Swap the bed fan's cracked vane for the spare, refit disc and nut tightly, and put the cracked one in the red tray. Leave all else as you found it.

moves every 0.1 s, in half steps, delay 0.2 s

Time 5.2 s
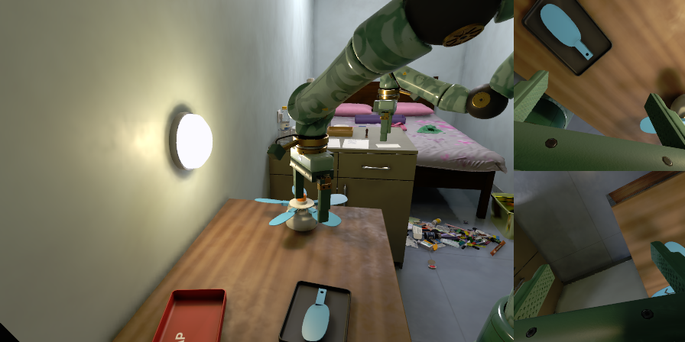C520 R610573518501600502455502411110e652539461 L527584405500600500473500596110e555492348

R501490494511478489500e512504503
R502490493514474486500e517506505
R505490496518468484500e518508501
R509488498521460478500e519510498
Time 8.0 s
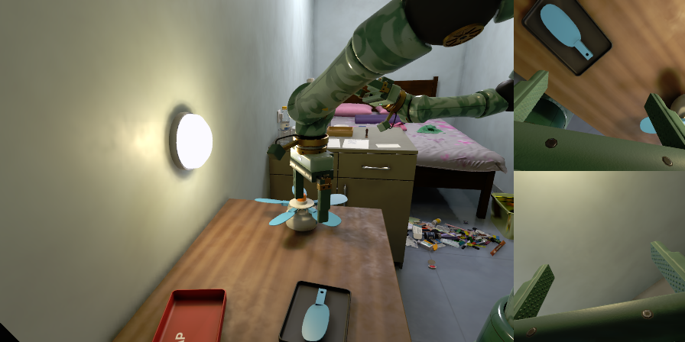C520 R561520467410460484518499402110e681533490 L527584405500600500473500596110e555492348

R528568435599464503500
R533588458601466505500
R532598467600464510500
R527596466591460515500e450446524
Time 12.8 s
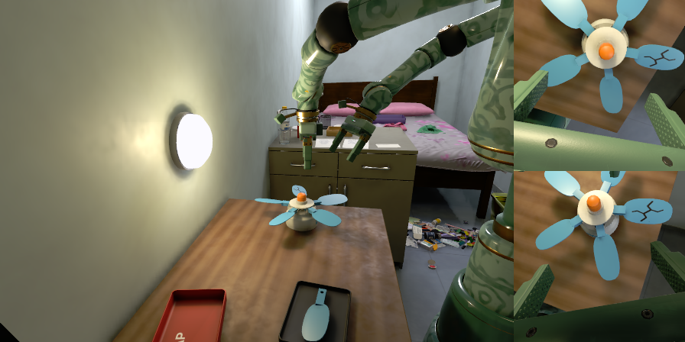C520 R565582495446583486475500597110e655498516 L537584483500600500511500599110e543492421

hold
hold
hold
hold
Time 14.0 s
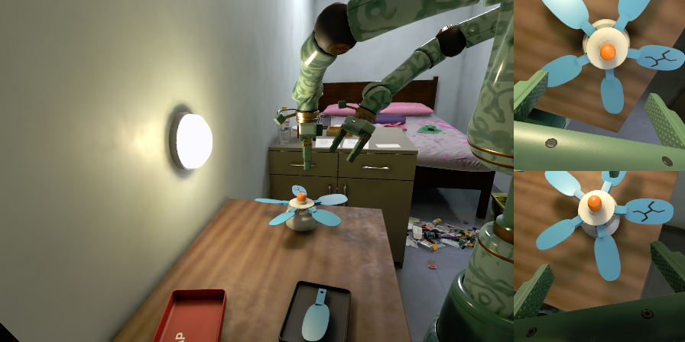C520 R565582495446583486475500597110e655499517 L537584483500600500511500599110e542493420

Re502506509 Le492504496
Re502506509 Le492506496
Re501508512 Le491508495
Re501508512 Le491510495
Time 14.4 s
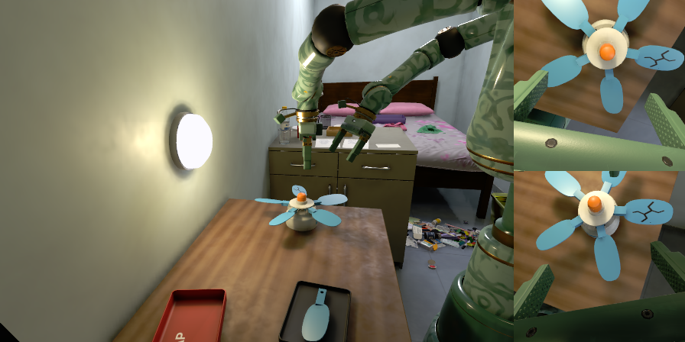C520 R565582495446583486475500597110e655500519 L537584483500600500511500599110e540494419

Re501508512 Le491510495
R499496498e501510512 Le491510495
Re503512513 L502498499e488512494
Re503512513 Le489512493
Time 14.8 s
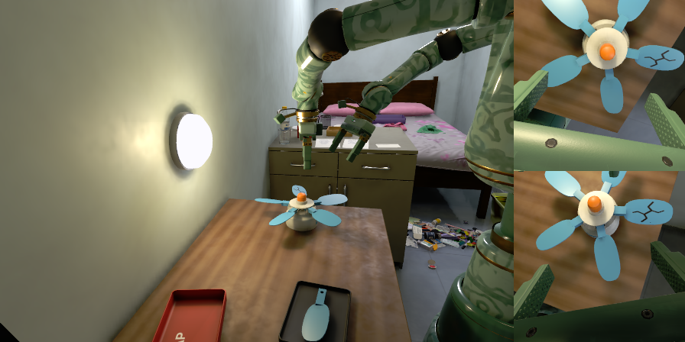C520 R565582495446583486475500597110e655502521 L537584483500600500511500599110e538496418

Re503512513 Le489514493
Re503512513 Le489514493
Re503514513 L502498499e489516493
Re503512513 Le491514495
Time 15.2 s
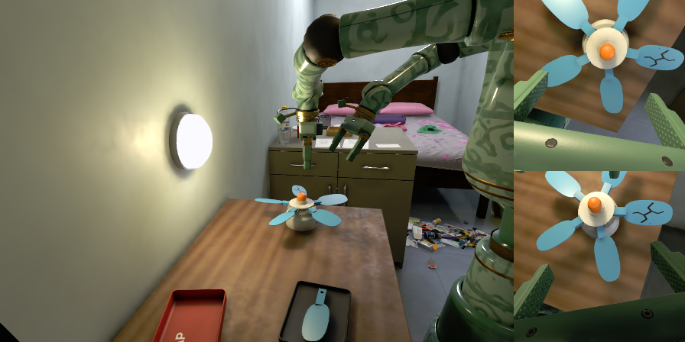C520 R565582495446583486475500597110e656505524 L537584483500600500511500599110e535499417

Re503512513 Le491514495
Re501514512 Le491516495
Re501514512 Le491516495
Re501514512 Le491516495
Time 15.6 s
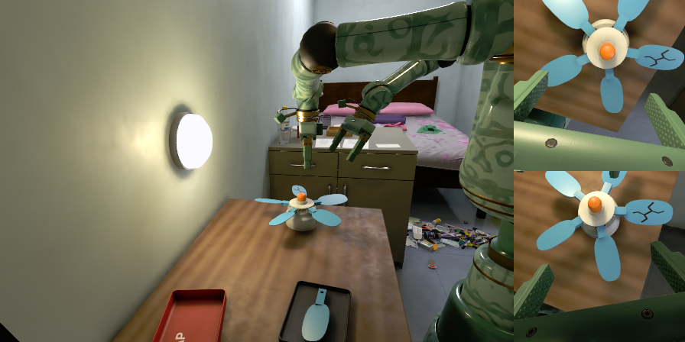C520 R565582495446583486475500597110e656508527 L537584483500600500511500599110e533502415

Re501516512 Le491518495
R500496500e501514512 Le491518495
Re501516512 L502498499e491518495
Re501518512 Le491520495
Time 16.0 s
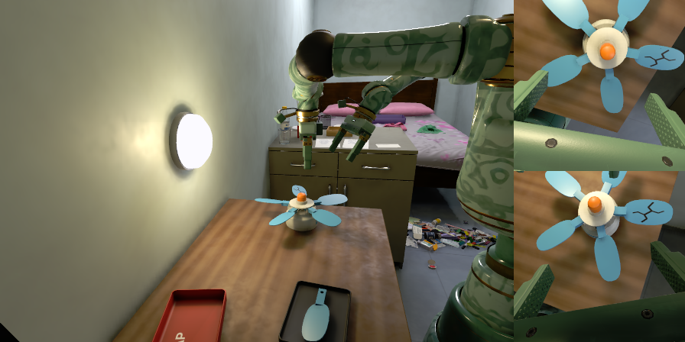C520 R565582495446583486475500597110e657511529 L537584483500600500511500599110e531506414

Re501518512 Le491520495
Re500516510 Le492520496
Re500516510 Le492518496
Re500518510 Le492520496
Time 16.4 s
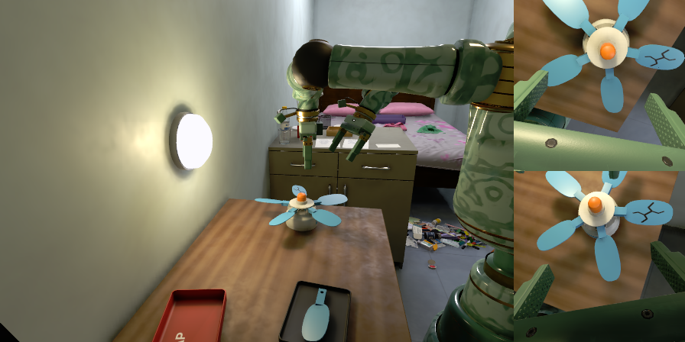C520 R565582495446583486475500597110e657515532 L537584483500600500511500599110e529510413

Re500518510 L502500499e492522496
Re500518510 Le492522496
Re500518510 Le493522498
Re500520510 Le493520498
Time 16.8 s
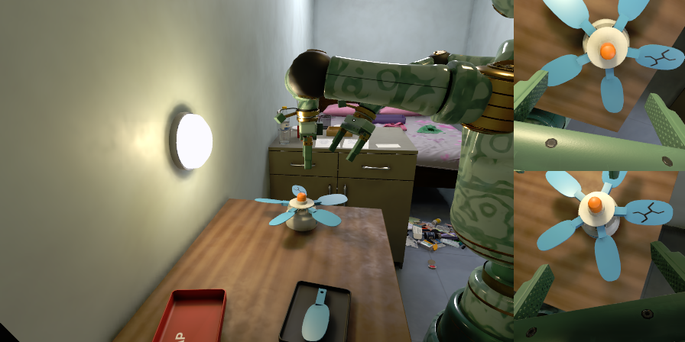C520 R565582495446583486475500597110e657518534 L537584483500600500511500599110e528515412

Re499520508 Le493520498
R499500498e499516508 L502500499e493520498
Re499516508 Le493520498
Re500520510 Le492522499
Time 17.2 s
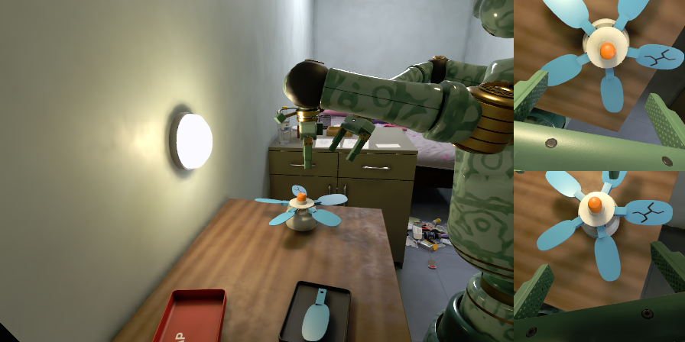C520 R565582495446583486475500597110e657522536 L537583483500600500511500599110e526519412

Re499520508 Le494522499
Re499518508 Le494520499
Re499520508 Le494522499
Re499520508 Le494522499
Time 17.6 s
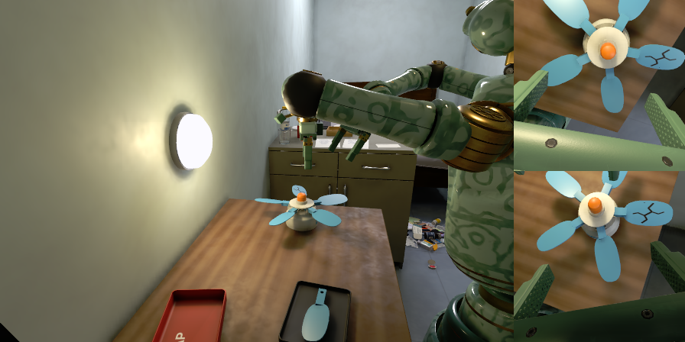C520 R565582495446583486475500597110e657526538 L537584483500600500511500599110e525524412

Re498516507 L500500500e494518499
R502500499e499514506 Le496518501
Re499512506 L502500499e497514500
Le497512500
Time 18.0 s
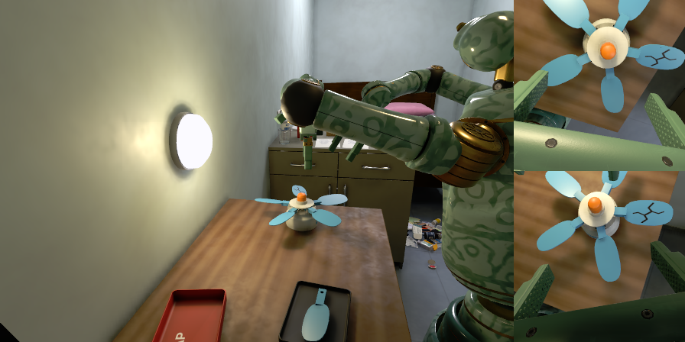C520 R565582495446583486475500597110e657530539 L537584483500600500511500599110e524528412

R500502500e498512504 Le497512500
Re498512504
Re498512504 Le497510500
hold
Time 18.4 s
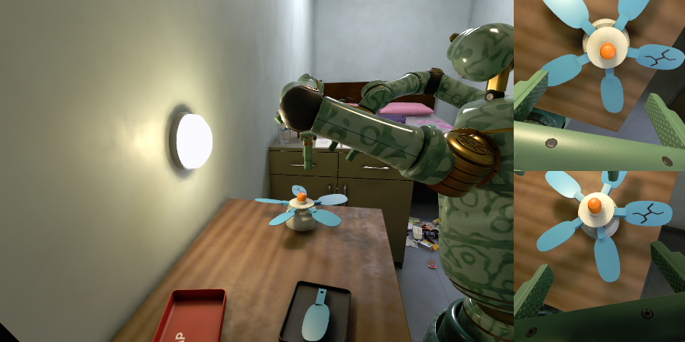C520 R565582495446583486475500597110e656532540 L537584483500600499511501599110e523530412

Re500506503 Le498508501
L502502499
hold
hold
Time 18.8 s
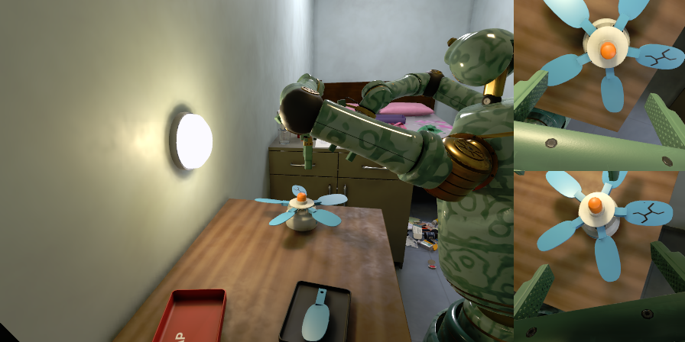C520 R565582495446583486475500597110e656533540 L537584483500600499511501599110e523532412

hold
hold
hold
R500510500500500500462 L500510503500506500460
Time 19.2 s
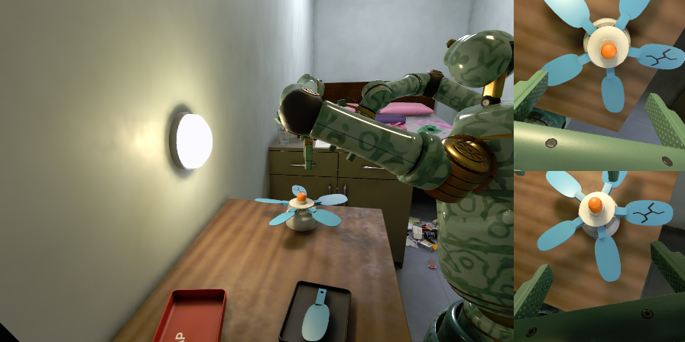C520 R565582495446583486475500597110e656533540 L537584483500600499511501599110e523531412

R502522499 L499522506500516500460
R502544499 L496534508500538500460
R501560502 L496540511500560500481
R502578503498500501500 L496544511500580500500
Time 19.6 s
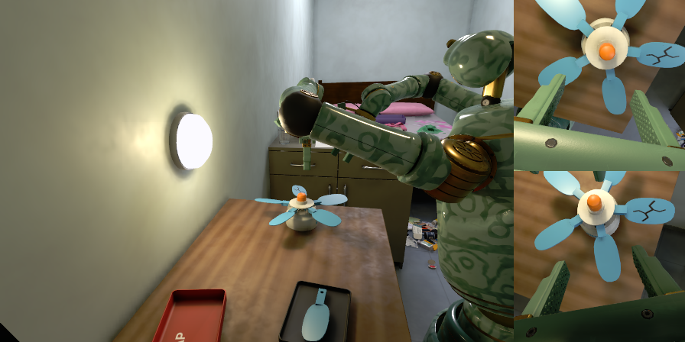C520 R565589495446583486475500597072e655536541 L537589484500600499530501595055e522533413

R502588503 L496544511501592502500
R504584502 L496544511501588502500
R503570500 L497542510500574500500
R502550499 L499536508500548500500
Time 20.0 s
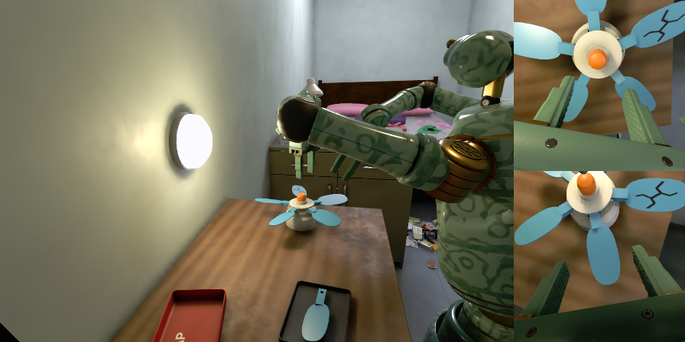C520 R565606496446583486475501597072e654546543 L536599487500600500580500560055e522537416

R502532499 L498528507500526500500
L500516503500510500500
R502502499
L502498499
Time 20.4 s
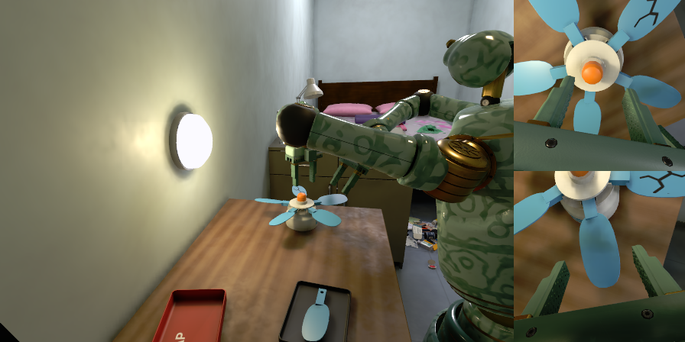C520 R565612496446583486475501597072e653550544 L535604488500600499590500544055e521540418

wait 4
L502498499
hold
hold
R492502496 L496504495
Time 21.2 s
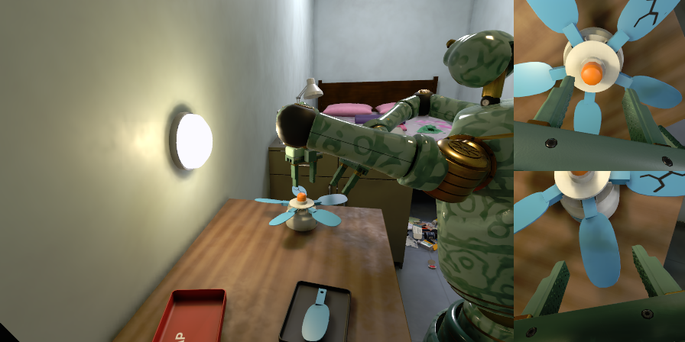C520 R565612496446583486475501597072e653550544 L536604488500600500590500545055e521539417

R482508494 L492512493500502500500
R478518492500498500500 L489526493500506500500
R480526491 L491538495500506500500
R488536494 L495542497
R496544498e489522496 L499540498
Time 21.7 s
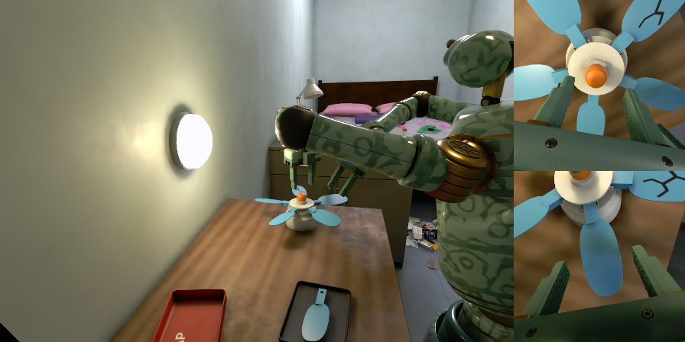C520 R562615494446583485474501597072e649553542 L534608487500600500591500542055e520542417

R500538500 L502532499
R502526499 L502522499
R502512499
R502504499
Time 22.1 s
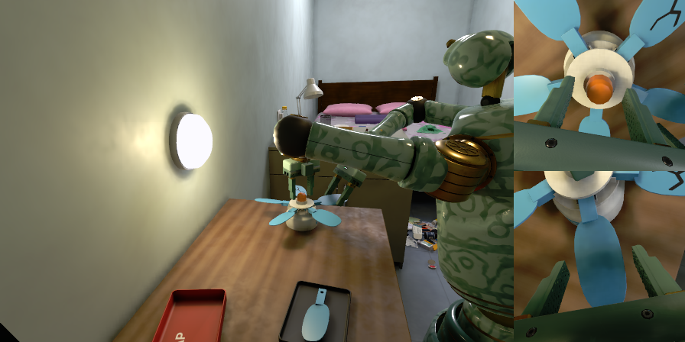C520 R560623494446583485474501597072e647557541 L534616487500600499591500542055e520546417

hold
hold
R500498500500498500483 L502500499500502500460
L502500499500502500460
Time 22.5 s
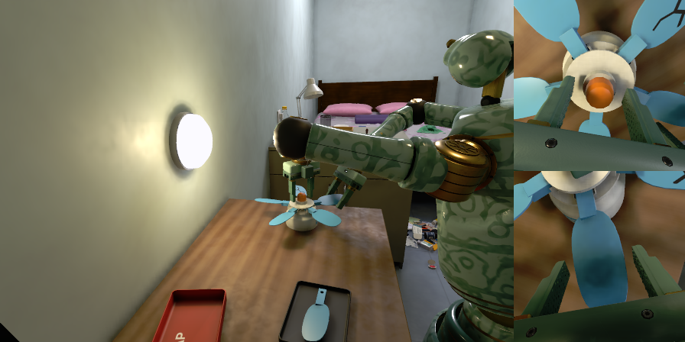C520 R560624494446583485474501597072e647558542 L533617487500600500591500542055e520546417

L500500500500500500460
hold
hold
hold
L500498500500484500500
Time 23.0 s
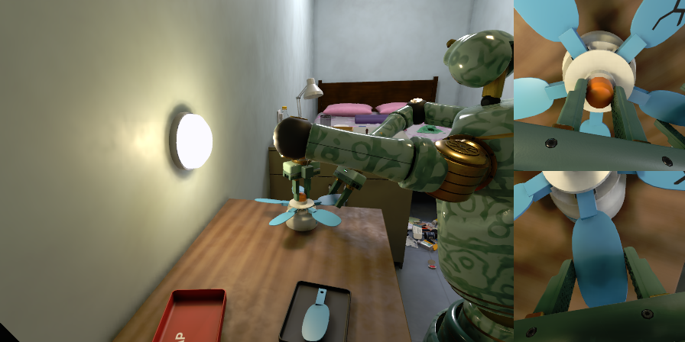C520 R560624494446583485473501596055e647558542 L534617487500600500591500541028e520546417

L500498500500466500500
L500498497500446500500
L499498498500428500500
L500498500500406500500
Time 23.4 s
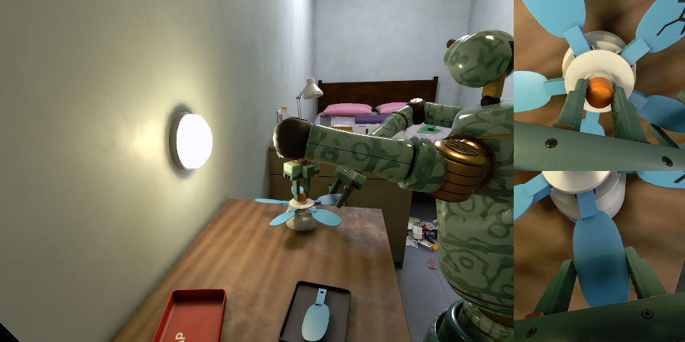C520 R560624494446583485474501596055e647558542 L533617487500600500580500560028e519547417

L502498499500390500500
R502500499 L502498499500382500500
L502498499500380500500
L502498499500380500500
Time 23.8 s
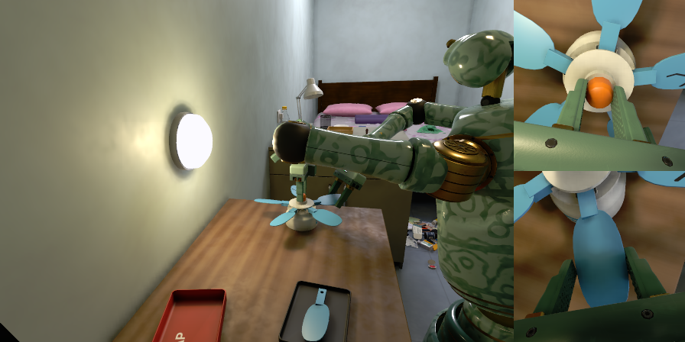C520 R560624494446583485473501596055e647558542 L533617487500600499517501599028e519549417

L502498499500380500500
L502498499502380499500
L502498499502380499500
L502498499500380500500
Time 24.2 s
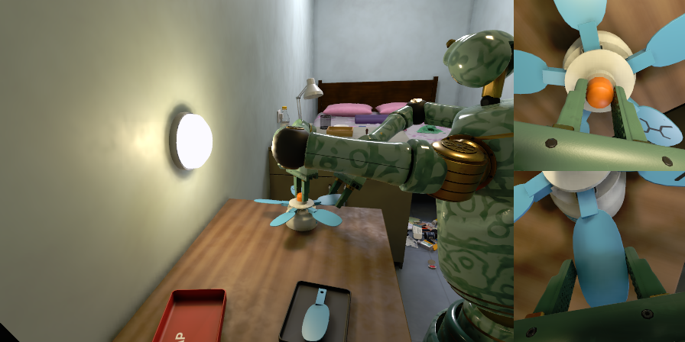C520 R560624494446583485473501596055e647558542 L533617487500600499426500568028e518552417

L502498499500380500500
L502498499503380500500
L500498500501380502500
L500498500500378500500
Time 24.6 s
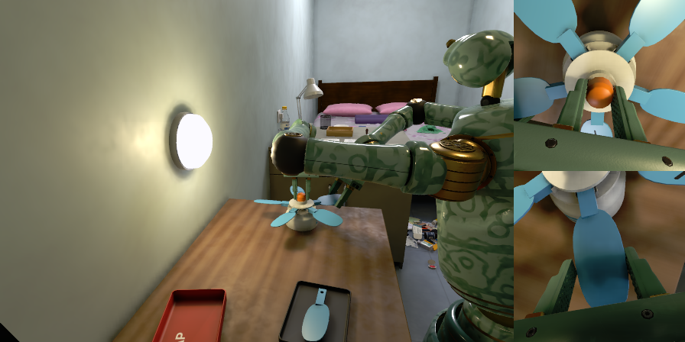C520 R560624494446583485473501596055e647558542 L533616487500600499400500498028e518556416

L500498500500380500500
L502498499501380502500
L502498499501382502500
L502498499500380500500
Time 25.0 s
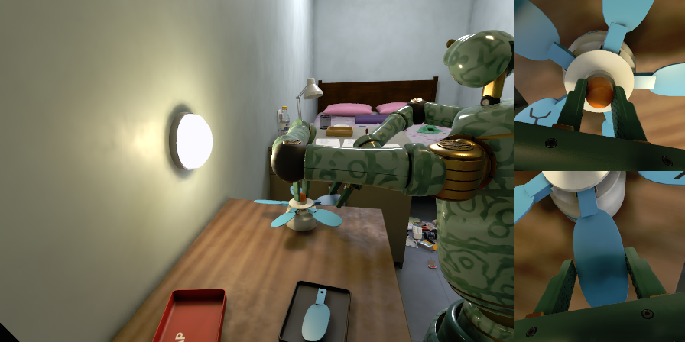C520 R560624494446583485473501596055e647558542 L533616487500600499447499415028e518560416

L502498499502378499500
L502498499500380500500
L502498499500380500500
L502498499500380500500
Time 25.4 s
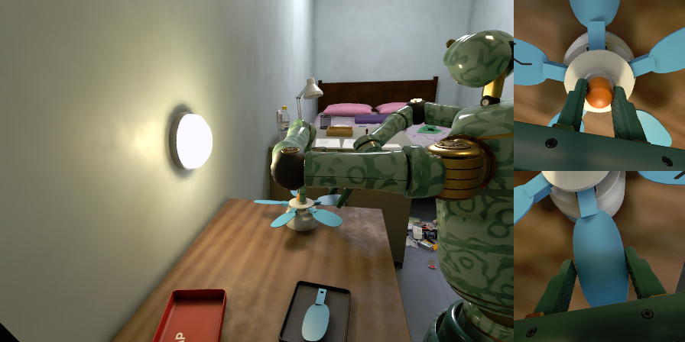C520 R560624494446583485473501596055e647558542 L533616487500600499533499406028e518564416

L502498499501382502500
L502498499501382502500
L500500500501380502500
L500500500502380499500
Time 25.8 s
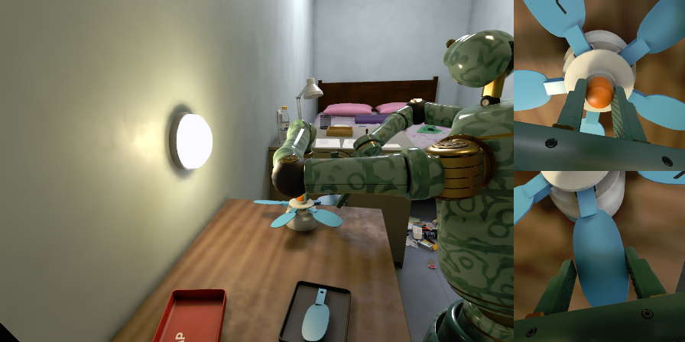C520 R560624494446583485473501596055e647558542 L533616487500600499589500455028e518570417

L500500500501388502520
L502500499501428502500
hold
hold
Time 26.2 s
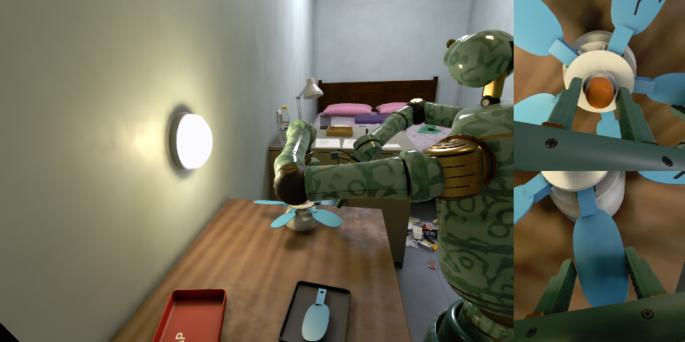C520 R560624494446583485473501596055e647558542 L533616487500600499596500529048e519574417

L500498500500510500500
L500498500500550500500
L502498499500594500500
L502498499500618500500
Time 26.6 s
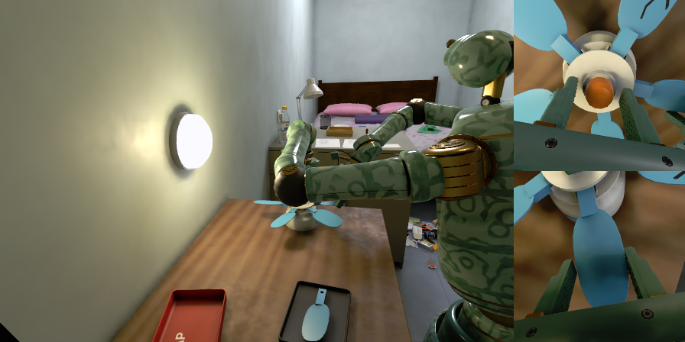C520 R560624494446583485473501596055e647558542 L533616487500600499599500515048e519574417

L502498499500622500500
L500498500500622500500
L500498500500622500500
L500498500500622500500
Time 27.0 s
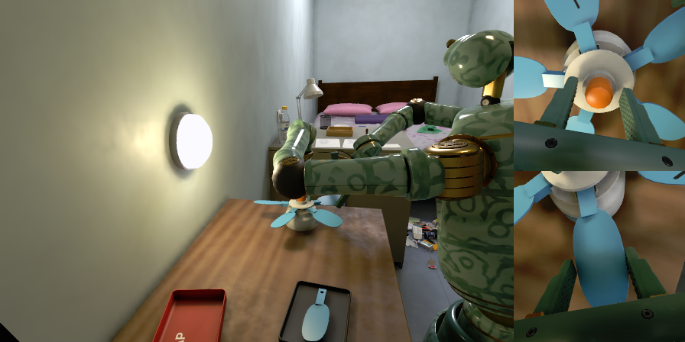C520 R560624494446583485473501596055e647558542 L533616487500600499566499425048e518568416

L502498499500622500500
L502498499500622500500
L502498499501622502500
L500498500501622502500
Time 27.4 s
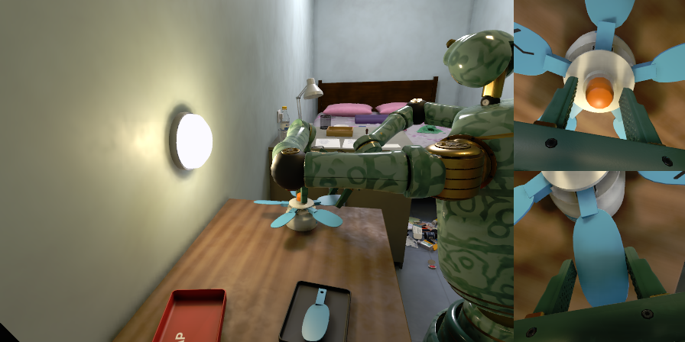C520 R560624494446583485473501596055e647558542 L533616487500600499494499400048e518562416

L502498499498620501500
L502498499498622501500
L502498499500622500500
L500498500500622500500
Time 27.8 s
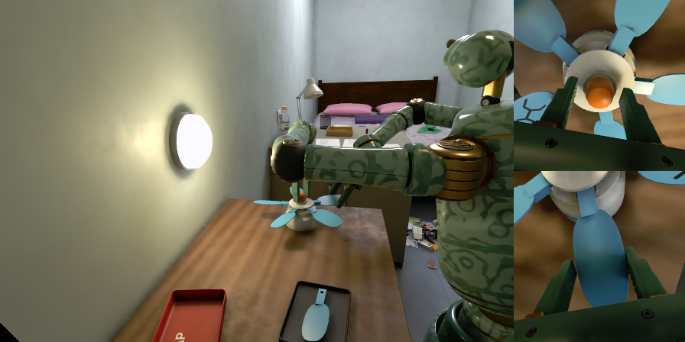C520 R560624494446583485473501596055e647558542 L533616487499600499419499442048e518558416

L500500500500622500500
L500498500500624500500
L502498499500622500500
L502498499500622500500
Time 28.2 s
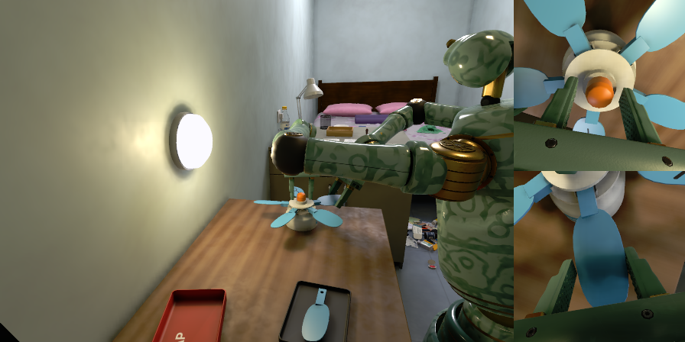C520 R560624494446583485473501596055e647558542 L533616487500600500404500528048e518554416

L502500499498622501500
L502498499498622501500
L502498499500614500460
L500498500500578500460
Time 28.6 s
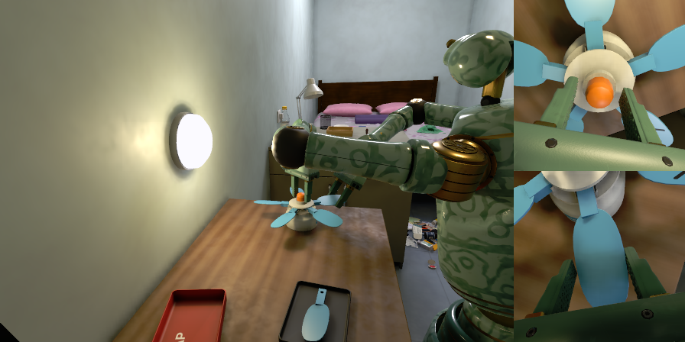C520 R560624494446583485473501596055e647558542 L533616487499600499462500592048e519550417

L500498500500538500463
hold
hold
hold
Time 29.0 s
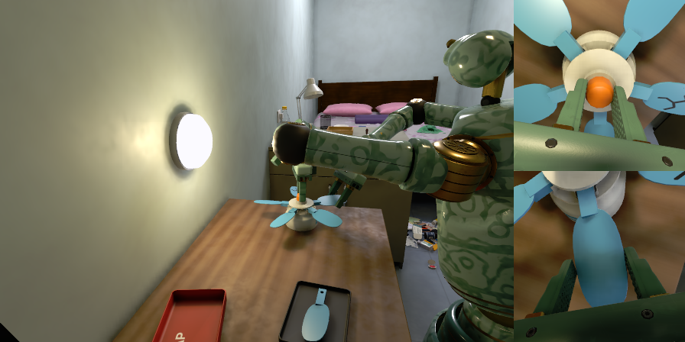C520 R560624494446583485473501596055e647558542 L533616487500600500498500600028e519549417

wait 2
L500498500500450500500
L501498502500400500500
L501498502500380500500
L500498500502380499500
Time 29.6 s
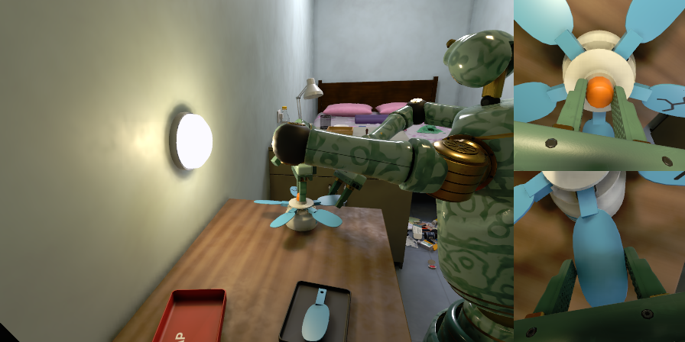C520 R560624494446583485473501596055e647558542 L533616487500600499464500593028e519550417

L500498500502378499500
L500498500502378499500
L500498500500378500500
L500498500503378500500
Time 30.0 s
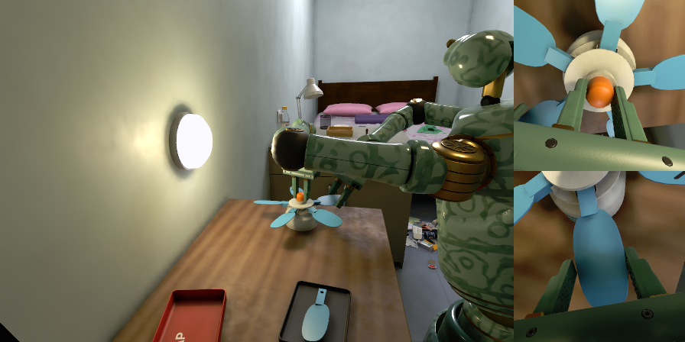C520 R560624494446583485473501596055e647558542 L533616487500600499409500540028e518553417

L500498500503376500500
L499498498502378499500
L499498498500378500500
L499498498500376500500
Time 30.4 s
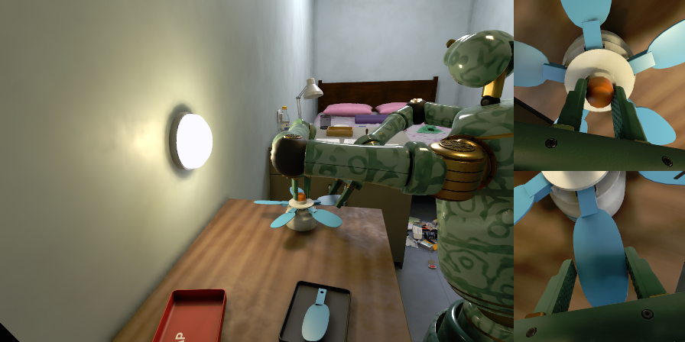C520 R560624494446583485474501596055e647558542 L533616487500600499411499454028e518557416

L499498498501378502500
L500498497501378502500
L502498499501378502500
L502498499502378499500
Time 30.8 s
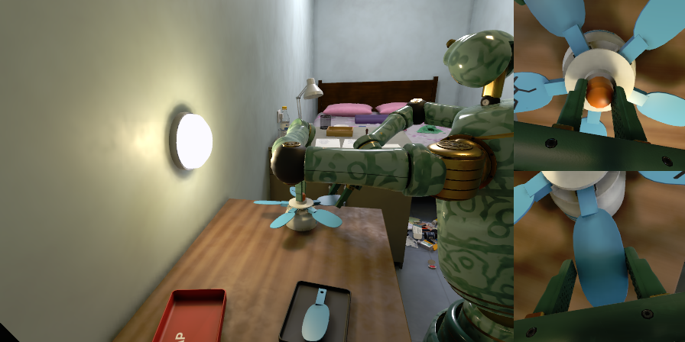C520 R560624494446583485473501596055e647558542 L533616487500600499481499402028e518562416

L502498499502378499500
L502498499501378502500
L502498499501378502500
L502498499500378500500e504534502
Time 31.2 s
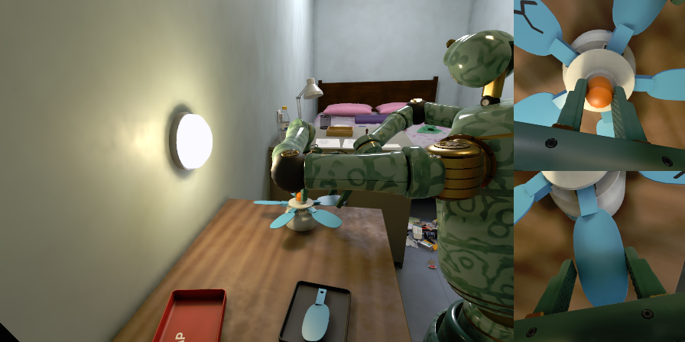C520 R560624494446583485473501596055e647558542 L533616487500600499565499424028e518567416

L502500499500378500500
L502500499501386502520
L502498499501428502500
L502498499500474500500
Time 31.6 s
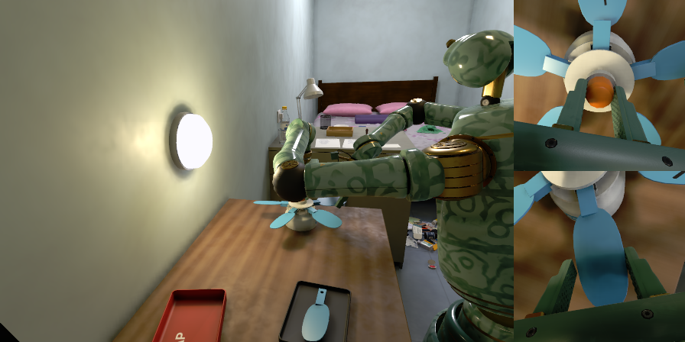C520 R560624494446583485474501596055e647558542 L533616487500600499600500502033e519573417

L502500499500496500500
L502500499500508500500
L502500499500550500500
L502498499500594500500
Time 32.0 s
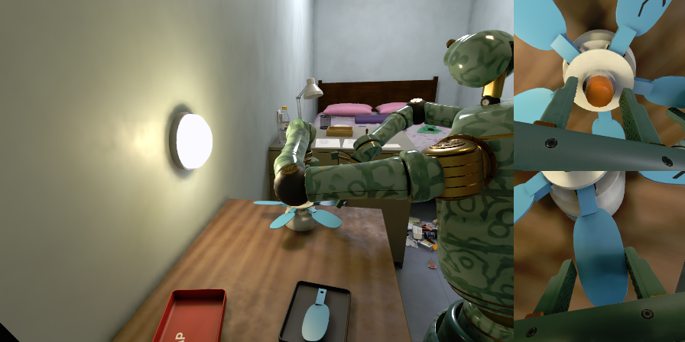C520 R560624494446583485474501596055e647558542 L533616487500600499598500522048e519574417

L502498499500616500500
L500498500500620500500
L500498500500622500500
L500498500500622500500
